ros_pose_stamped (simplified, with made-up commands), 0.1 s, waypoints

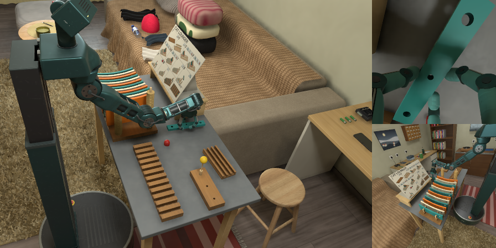R 591 153 810, 0 -1 -100, 0 -100 1, 40, tips 0 -32 152, 23 13 151, -23 13 151. Base. Camera 27 -1074 2014, 31 68 -66, 94 -32 11
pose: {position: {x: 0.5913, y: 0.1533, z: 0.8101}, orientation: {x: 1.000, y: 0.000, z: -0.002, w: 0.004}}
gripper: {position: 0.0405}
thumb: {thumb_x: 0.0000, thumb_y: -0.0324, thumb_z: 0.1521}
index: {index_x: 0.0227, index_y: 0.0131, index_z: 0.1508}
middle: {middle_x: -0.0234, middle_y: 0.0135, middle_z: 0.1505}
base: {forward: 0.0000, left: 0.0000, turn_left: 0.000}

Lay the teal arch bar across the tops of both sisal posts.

pose: {position: {x: 0.5911, y: 0.1540, z: 0.8376}, orientation: {x: 1.000, y: -0.006, z: 0.001, w: 0.004}}
gripper: {position: 0.0258}
thumb: {thumb_x: 0.0000, thumb_y: -0.0218, thumb_z: 0.1492}
index: {index_x: 0.0217, index_y: 0.0051, index_z: 0.1488}
middle: {middle_x: -0.0225, middle_y: 0.0056, middle_z: 0.1492}
